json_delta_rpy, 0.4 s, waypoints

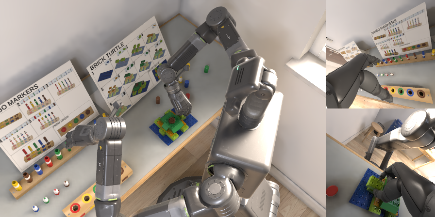R 233 -265 60, -1 1 -100, -87 50 1, 15, tips 16 24 124, 17 65 126, 7 45 63, -10 42 56, -22 42 51. L 470 135 336, 0 0 -100, -100 0 0, 96, tips 15 12 123, 21 -106 124, 4 -106 125, -13 -107 122, -28 -104 102. Base. Camera 93 596 1455, 14 -51 -85, -95 -32 4

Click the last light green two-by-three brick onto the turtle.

{"right": {"position": {"x": 2.0, "y": 1.5, "z": -12.3}, "rotation": {"roll": 0.3, "pitch": -0.2, "yaw": -0.2}, "grip": 0.01, "thumb": {"thumb_x": 2.8, "thumb_y": 24.0, "thumb_z": -7.1}, "index": {"index_x": 2.0, "index_y": -22.3, "index_z": -8.2}, "middle": {"middle_x": 0.0, "middle_y": -0.4, "middle_z": 0.0}, "ring": {"ring_x": -0.1, "ring_y": 0.2, "ring_z": -0.1}, "little": {"little_x": 0.7, "little_y": -1.0, "little_z": 0.7}}, "base": {"forward": -0.1, "left": 0.0, "turn_left": 0.0}}
